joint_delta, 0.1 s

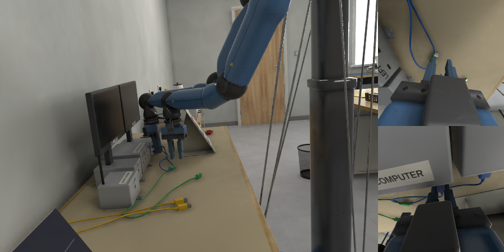R joints 7 21 66 0 -94 -7, 529 -272 48, -12 1 -99, -1 -100 -1, 19. L joints -45 26 60 -1 -88 -57, 434 -135 56, -1 3 -100, -98 22 2, 26. Torso joints 746. Base. Camera 309 1036 411, 5 -98 -20, -100 -4 -9

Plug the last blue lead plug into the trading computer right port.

R494509485494503501482 L501500500501500500500 B500500500
